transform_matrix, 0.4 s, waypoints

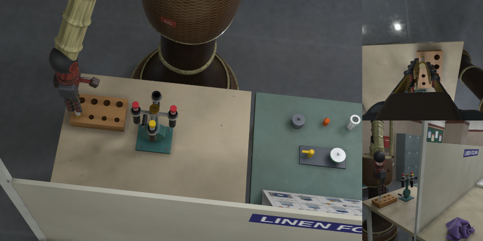R 627 -123 131, 0 0 -100, -93 -36 0, 20. Camera 1308 532 1908, -40 -16 -90, -45 89 4
matrix: 0.360 -0.933 0.000 0.627 -0.933 -0.360 0.005 -0.123 -0.004 -0.002 -1.000 0.131; gripper: 0.020

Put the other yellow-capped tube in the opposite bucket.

matrix: 0.360 -0.933 0.000 0.628 -0.933 -0.360 0.005 -0.123 -0.004 -0.002 -1.000 0.140; gripper: 0.012
